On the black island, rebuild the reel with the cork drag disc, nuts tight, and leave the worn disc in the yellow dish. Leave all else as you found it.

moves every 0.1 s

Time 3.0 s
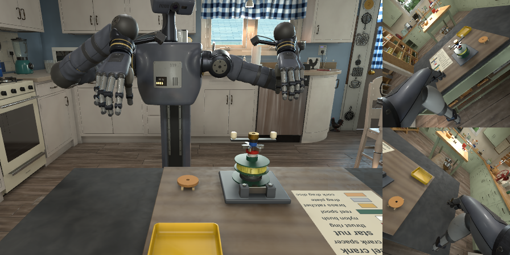C516 R456534415500600500492500400096t515488623i521606624m504606625r487607622l472604602e394519475 L575534463500600500509500600096t515512623i521394624m504394625r487393622l472396602e611536539

hold
B502500504
B506500513
B512500527
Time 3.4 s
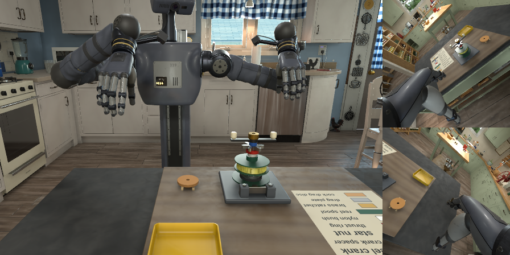C516 R460534413500600500494500400096t515488623i521606624m504606625r487607622l472604602e395519473 L577534464500600500506500600096t515512623i521394624m504394625r487393622l472396602e612536540

L501501499 B517501540
R502501498 L502501499 B522501552
B527501560
R502500500 L501500501 B530502566
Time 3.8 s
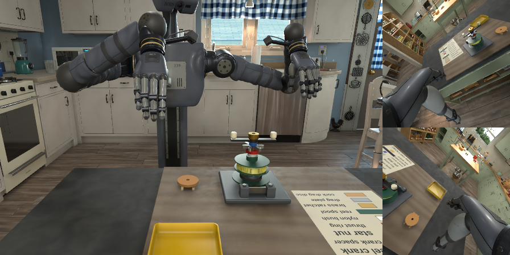C516 R485534401500600500511500401096t515488623i521606624m504606625r487607622l472604602e410519452 L593534471500600500490500599096t515512623i521394624m504394625r487393622l472396602e614536551

B532502572
B532502574
B532502573
R500499501 B531502571
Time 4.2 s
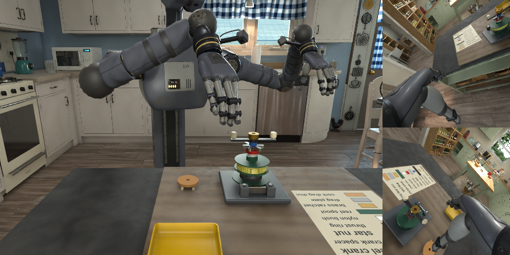C516 R518534394500600500530500405096t515488623i521606624m504606625r487607622l472604602e437519426 L610534484500600500470500595096t515512623i521394624m504394625r487393622l472396602e614537568

B529502565
B526502557
B521501547
B516501535
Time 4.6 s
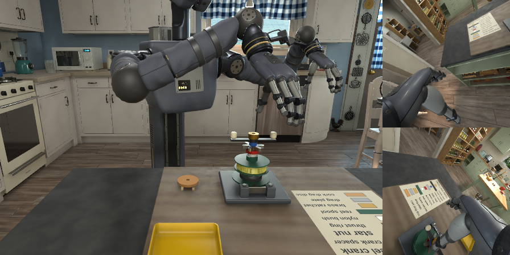C516 R551534392500600500548500412096t515488623i521606624m504606625r487607622l472604602e463519409 L624534498500600500452500588096t515512623i521394624m504394625r487393622l472396602e611537580

R497499500 L498499500 B511501524
B505501511
R497500500 L499499499
hold
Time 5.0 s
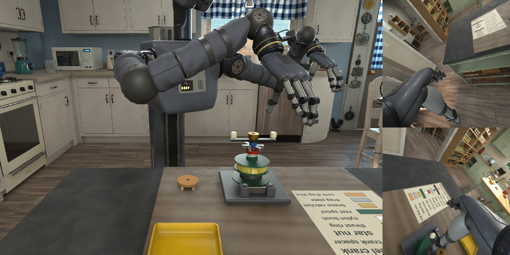C516 R555534393500600500550500414096t515488623i521606624m504606625r487607622l472604602e470519406 L625534501500600500450500586096t515512623i521394624m504394625r487393622l472396602e611536583

R499499500 L499499500
hold
hold
hold
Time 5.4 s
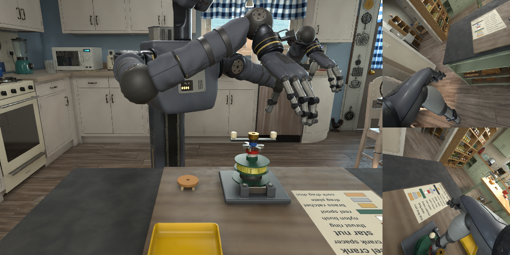C516 R555534393500600500550500414096t515488623i521606624m504606625r487607622l472604602e469519406 L625534500500600500450500586096t515512623i521394624m504394625r487393622l472396602e611536583

hold
B500500500
Ri501500500r500495501
Rm501500500r500472499l501485506
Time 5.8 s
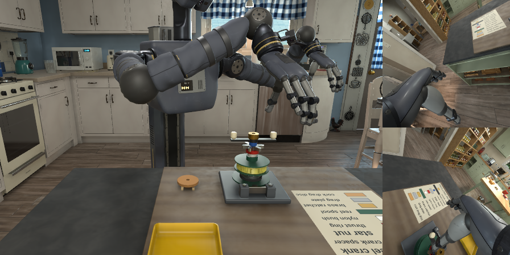C516 R555534393500600500550500414096t515488623i522605624m504606625r487603622l472604602e469519406 L625534501500600500450500586096t515512623i521394624m504394625r487393622l472396602e611536583

Ri502500500m502500500r501440477l505454502
Rr502442452l507437477
Rr505467448l506454454
Rr502492472l504483460
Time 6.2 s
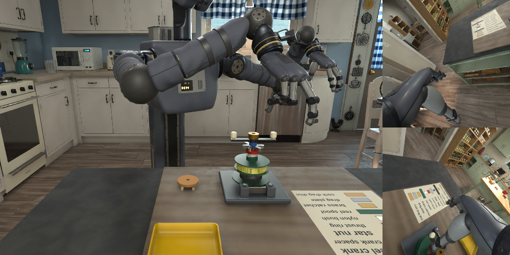C516 R555534393500600500550500414096t515488623i523606624m506606625r490540573l478538572e469519406 L625534501500600500450500586096t515512623i521394624m504394625r487393622l472396602e611536583

Rr500500489l501500478
Rr500501496
R499499500500507500500t500506501i500490501m500493500
R496498502500523500500t500512501i500485501m500488500l500500499e514492504
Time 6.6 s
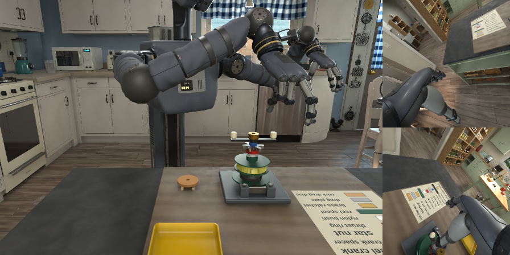C516 R555534393500600500542500409094t515491624i523599625m506602625r490541567l479539560e470519406 L625534500500600500450500586096t515512623i521394624m504394625r487393622l472396602e611536583

R493497504500537500500t500512501i501487500m500488500e516477504
R488499506500542500500t500513500i501489500m500488500e512465504
R483502507500543500500t500512500i500488500m500488500e508458505
R479504507500543500500t500513500i500487500m500488500e505449508
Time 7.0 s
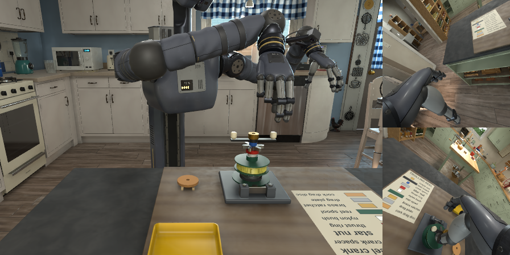C516 R549534395500600500481500402062t515508624i524582625m506586625r490541566l478539560e475506408 L625534501500600500450500586096t515512623i521394624m504394625r487393622l472396602e611536583

R477507507500543500500t500512500i500488500m500488500e505447512
R478509508500543500500t500511500i500495500m500488500e508454515
R482511507501543500500t500509500i500495500m501493500e513467516
R487512505501543500500t500502500i500496500m501495500e518479516
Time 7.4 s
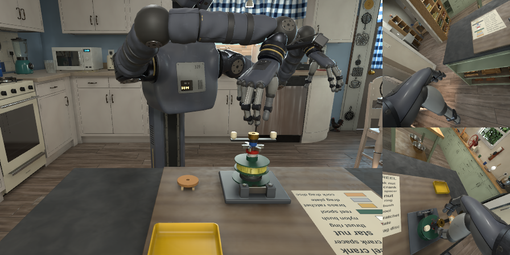C516 R540539398500600500425500434038t515520624i524573625m506574625r490541566l478539560e478487414 L625534501500600500450500586096t515512623i521394624m504394625r487393622l472396602e611536583

R492511503501543500500t500503500m500497500e521486516
R496508502500542500500t500507499i500496499m500495499r500500499l501500499e523490517
R499505501500535500500t500501500i500499500m500499500e520495514
R500502501501519500500t500501500i500501500e511498508
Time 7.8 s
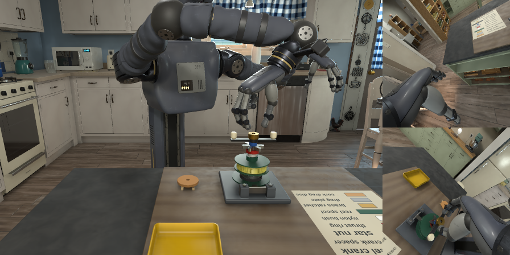C516 R539542399500600499401500484031t515524624i524570625m506570625r490541566l479539559e487482421 L625534501500600500450500586096t515512623i521394624m504394625r487393622l472396602e611536583

Rt500498500
R499500500500500500500i500501500r500500501
hold
hold
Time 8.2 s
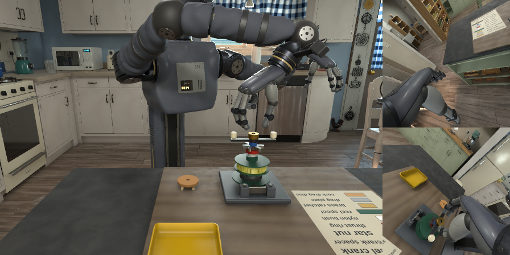C516 R538542399500600500401500485034t515523624i524571625m507571625r490540566l479539559e488482421 L625534501500600500450500586096t515512623i521394624m504394625r487393622l472396602e611536583

R499511501e501502499
R499520500t500503500i500496500m500496500e503502501
R499515500t500504500m500495500e503501501
R500505500i500496500m500495500e501500501
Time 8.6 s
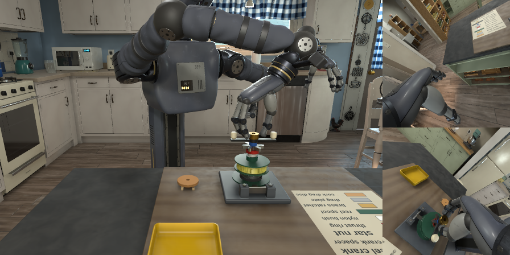C516 R538547399500600500401500485027t515525624i524568625m507567625r490540566l479539559e489482422 L625534500500600500450500586096t515512623i521394624m504394625r487393622l472396602e611536583

Rt500504500i500495500m500495500
Rm500495500
Rt500503500i500495500m500500499
Rt500503500i500499500m500500499
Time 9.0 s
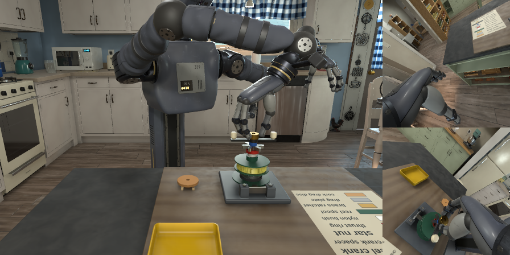C516 R538547399500600500401500485021t515528624i524564626m507565625r490540566l479539559e489482422 L625534501500600500450500586096t515512623i521394624m504394625r487393622l472396602e611536583

R500500500501498500500t500505499i499498499m500495498r500500499
R500500500501490500500t501514496i499493498m499490497r500500497l500500498
R500500501500478500500t502518494i498490497m499488496
R500499501499463500500r500500497l500500497
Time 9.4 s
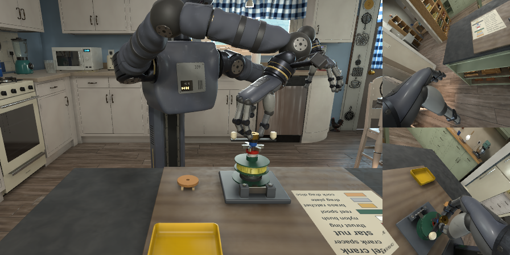C516 R538548399500600500408500462018t517530624i524563625m506563625r490540564l479539557e487481421 L625534500500600500450500586096t515512623i521394624m504394625r487393622l472396602e611536583

R500499500500452500500i498490497r500500497e476479497
R500499500500447500500t499517495i499490497r500500497l501501498
R500500501500446500500t499520493i499489496m500489496r500500497l501501498e461491487
R500499501500446500500t500523492i499488496m500488496r500500497l500501498
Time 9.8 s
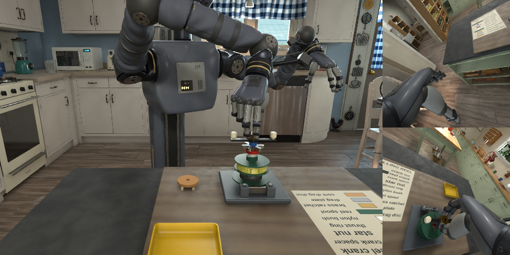C516 R538548399500600500463500407017t516530624i524562625m506563625r490540560l479540555e474474418 L625534501500600500450500586096t515512623i521394624m504394625r487393622l472396602e611536583

R500499500500446499500t500525490i498486495m500486494l500500498
R499499501500446499500r500501497l500500498
R499500501500446500500t500518494i498491497m500490496l500501498
R500500500500447500500t500519494e452515489
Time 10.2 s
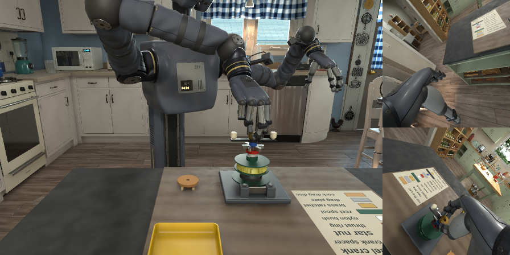C516 R538547399500600500543500410017t515530624i524562625m506563625r491541557l479541552e452476411 L625534500500600500450500586096t515512623i521394624m504394625r487393622l472396602e611536583

R499500500501448500500t501523492i498489497m499487495r499501499l500501499
R499499500501453500500t501526490i498488496m499486494
R499500500500459499500i498487495r499501499e475517495
R500500500500461499500r500501499
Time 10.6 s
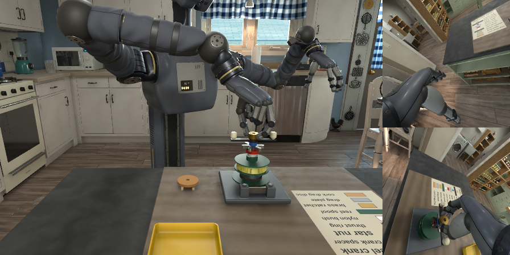C516 R538547400500600500587500451017t516531624i524562625m506563626r490542557l478542551e437484408 L625534500500600500450500586096t515512623i521394624m504394625r487393622l472396602e611536583

R500500500500462500500
R500499499500462500500e496537490
R500499499500461500500t500517494i498492497m500490496r500501499l500500499e504549488
R500499499500457500500t500520493i498491497m500490496e513551490
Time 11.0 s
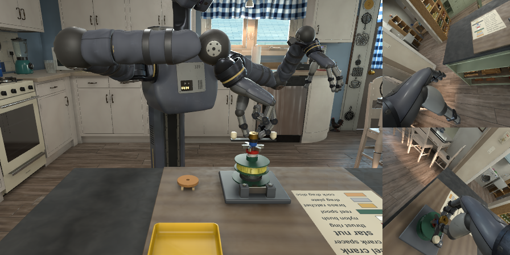C516 R538547399500600500599500515017t515530624i524562625m506563626r490543556l478542551e435499404 L625534501500600500450500586096t515512623i521394624m504394625r487393622l472396602e611536583

R500500499500454500500t501523491i497489496m500488494e526540493
R500500499500450500500t501526490i497487496m500487494
R500500499500449500500t500521493i498489497m500489496
R500500500500464500500t500508498i500496499m500496499
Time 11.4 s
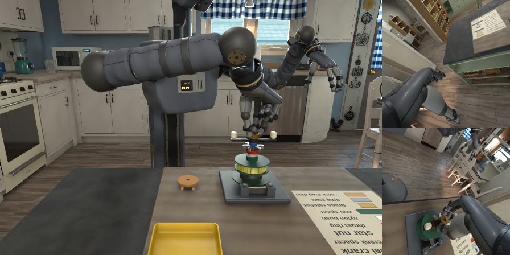C516 R538547399501600501565499576017t516530624i524562625m507563626r490543555l478542550e449512403 L625534501500600500450500586096t515512623i521394624m504394625r487393622l472396602e611536583

Rt500499500i501500500m499500500
R500500500499516502500t499498500i500502500m499502500e485495500
R499500500499542502500t499497500i500503500m500503500
R499500500500550500500t500497500i500504500m500504500e459487501
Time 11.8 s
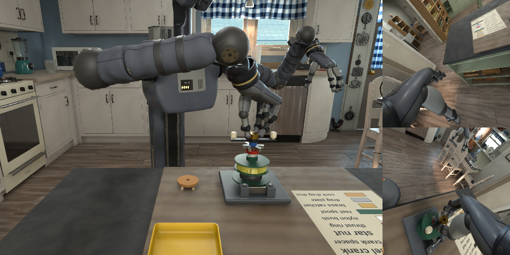C516 R538547399499600500587501549024t515527624i524566626m506566626r490543555l478542550e445510402 L625534501500600500450500586096t515512623i521394624m504394625r487393622l472396602e611536583

R499500500500548499500t500495500i500506499m500507499r500499502l500500503e465478504
R500500501500545500500t500497500i499504500m500505499r500498506l500499503
R501499502500543500500m500502500r500498504l501498506
R501499501500542500500r500499506l500499503
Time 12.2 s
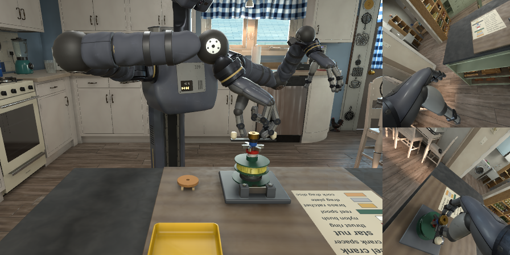C516 R538547399499600500599501485032t515524624i524570626m506571625r490541560l478540555e434501404 L625534501500600500450500586096t515512623i521394624m504394625r487393622l472396602e611536583

R500500501500541500500r500499505l501498504e503479503
R500500501500542500500l501499503e510477503
R501500500500544500500
R501500500500549500500r500500502l500500502e531481503
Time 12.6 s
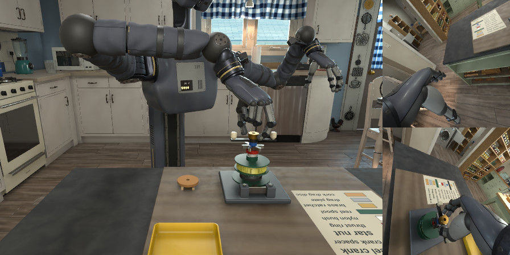C516 R538547400499600500569501428032t515524624i523570626m506570626r490540565l479539558e439492405 L625534501500600500450500586096t515512623i521394624m504394625r487393622l472396602e611536583

R501500500500554500500
R501499500500557500500e551485507
R501499500500558500500
R501500500500559501500e554495511
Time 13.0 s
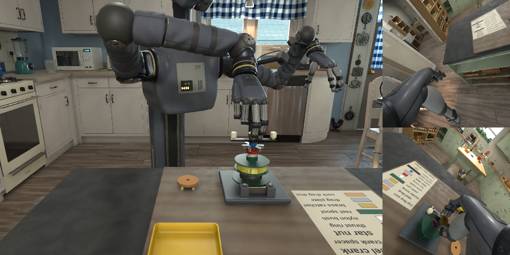C516 R538547399501600500491500400032t515524624i523570626m506570626r490540566l478539560e458486408 L625534501500600500450500586096t515512623i521394624m504394625r487393622l472396602e611536583

R501501500501559501500e553492516
R500501500501558501500e549490520
R500500501500558501500t500502500i500497500m500497500e545489523
R500500501500558501500t500504500i500494500m500494500e540493523
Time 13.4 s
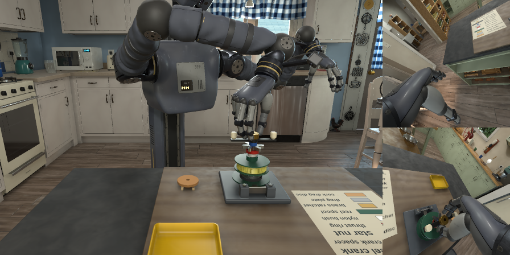C516 R538547399500600500417500444029t516524624i523569626m506569626r490540566l478539560e479482416 L625534501500600500450500586096t515512623i521394624m504394625r487393622l472396602e611536583

R500499500500556500500e533503517
R500499499500538500500t499504501i500494500m500494500
R500500499t499503501i500499500m500494500
R500500500501502500500t500504500m500499499
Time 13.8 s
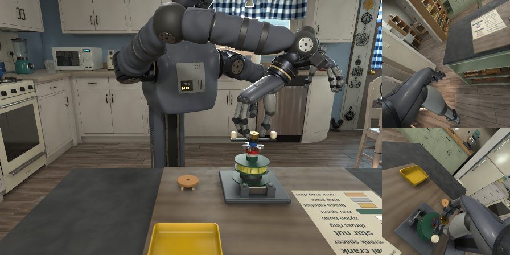C516 R538547399500600500401500485021t515528625i524564626m506564627r490540566l478539560e488484420 L625534500500600500450500586096t515512623i521394624m504394625r487393622l472396602e611536583

Ri500497499m500497498
R501501501500500500500t501515495i499491497m500492496r500500498l501500498
Rt502524491i498486495m500486494r500500497
R500500501500498500500t502526490i498485495m499485494l501500497
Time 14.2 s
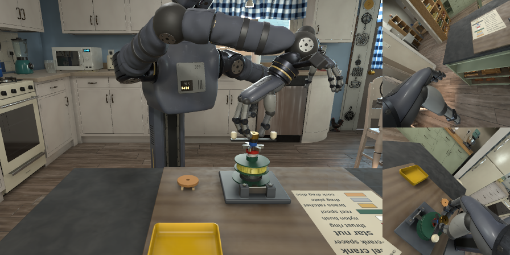C516 R538547399500600500401500485018t516531624i524563625m507564625r490540564l479539558e488484420 L625534500500600500450500586096t515512623i521394624m504394625r487393622l472396602e611536583

R500500501500480499500t501521493i498488497m499487495r500500497
R500499501500458499500t500518494i498490497m499489496r500500497l501500497e481481497
R499499501500446500500t500517494m500489496r500500497
R499500501500442500500t500516495i498491497m500490496r500500497l500500498e466480493
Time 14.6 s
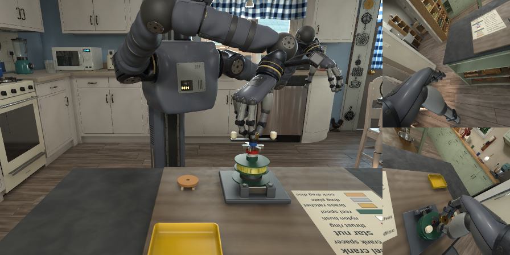C516 R538547399500600500428500430018t516530624i524562625m506563625r490540561l480539555e481478419 L625534501500600500450500586096t515512623i521394624m504394625r487393622l472396602e611536583

R500499501500442500500t499516495i499492498m500491497r500500497l500500498
R500499501500442500500t499515495m500492497l500501498e455489489
R499500501500442499500r500501498
R499500500500442499500i498493498l500501499e446503486
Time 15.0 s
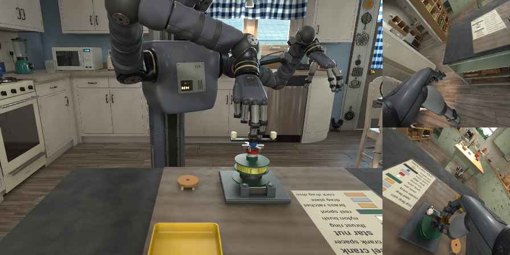C516 R538547399500600500508500400018t516530624i524562626m506563626r491540558l479540552e462474414 L625534501500600500450500586096t515512623i521394624m504394625r487393622l472396602e611536583

R499500500501443500500t499514496r499501499l500501499
R499500500500444500500r499501499e449516489
R499500500500449499500
R499500500500456499500r500501499l500501499
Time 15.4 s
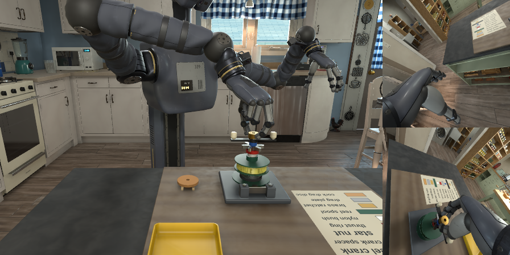C516 R538547400500600500577500437018t516530624i524562626m506563626r490541557l479541552e442480410 L625534501500600500450500586096t515512623i521394624m504394625r487393622l472396602e611536583

R499500499501460500500
R499500499501462500500
R499500499501463499500r500501499
R499500499501463499500e497542489
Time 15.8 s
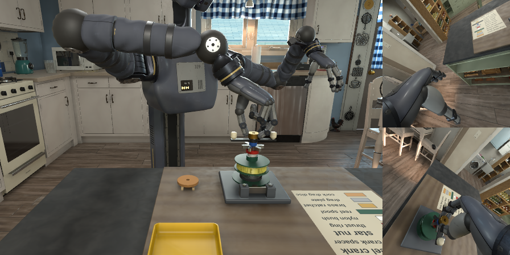C516 R538547400500600500599500489018t516529624i524562626m506563626r490542556l478542551e434490407 L625534501500600500450500586096t515512623i521394624m504394625r487393622l472396602e611536583

R500500499500460500500e506554488
R500500498500456500500t499512497i499494498m501494498e520556490
R500500498500453500500t499513496m501493498
R500500499500448500500t498514496i499493498
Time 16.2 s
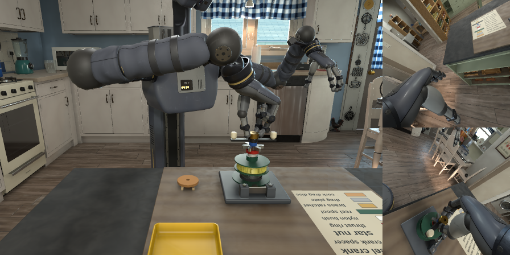C516 R538547399500600500584500554019t516530624i524563626m507563626r490543556l478542551e442510403 L625534501500600500450500586096t515512623i521394624m504394625r487393622l472396602e611536583

R500500499500452500500t499508498i499495499m500496499
R500500499500471500500t500501500i500499500m499499499
R500500500499497501500t500498500i500501500m499501500
R499500500499528501500t499497500i500502500m500502500
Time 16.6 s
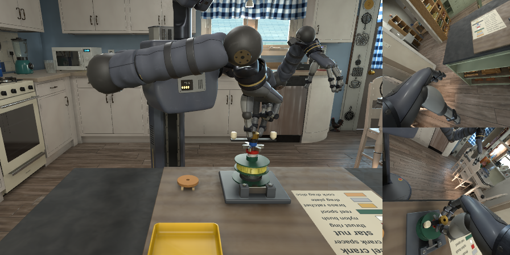C516 R538547399500600500568500574022t516527625i524564626m506564626r490543556l478542551e452513403 L625534501500600500450500586096t515512623i521394624m504394625r487393622l472396602e611536583

R499500500500548501500t500497500i499503500m500504500
R499500500500551500500t500495500i499507500m500506500r500499501l500499501e460483502
R500500501500548500500t500497500i500506499m500505499r500497503
R501499501500545500500i500504499r500498506l501498505
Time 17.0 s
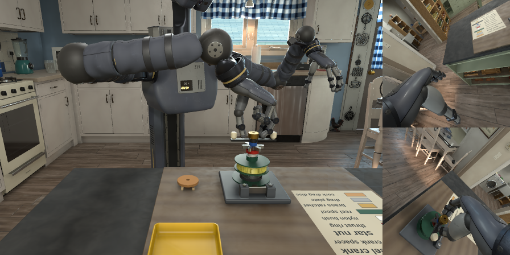C516 R537547399499600500600501509032t516523624i524571625m506570625r490540558l478541552e436507403 L625534501500600500450500586096t515512623i521394624m504394625r487393622l472396602e611536583

R501499501500544500500i500501500l501499504
R500500501500543500500i500499500r500500503e498478503
R500500501500543500500t499500500m500499500r500500502l500500502e507475503
R501499501500543500500r500500502
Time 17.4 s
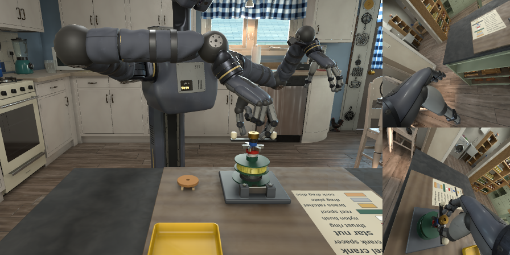C516 R537547400499600500585501447032t515523624i524570625m506571625r490540563l479540556e435498405 L625534501500600500450500586096t515512623i521394624m504394625r487393622l472396602e611536583

R501500500500546500500r500500502l500500502
R501500500500552500500r500500502l500500502e538484502
R501500500500557500500r500500502
R501500500500558500500r500500502l500500502e554489507
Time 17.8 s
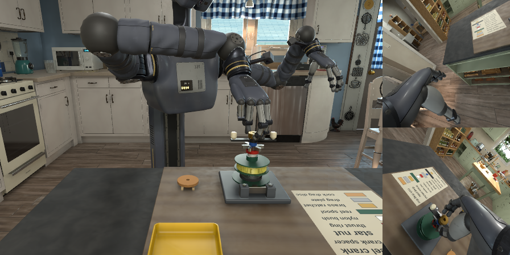C516 R538547400501600501521501402032t515523624i524570625m506570625r490540565l478540558e450492405 L625534501500600500450500586096t515512623i521394624m504394625r487393622l472396602e611536583

R501500500500558501500e555490511
R501500500500558502500e556480519
R500500500501559501500e551480522
R500499501500559501500e546482525
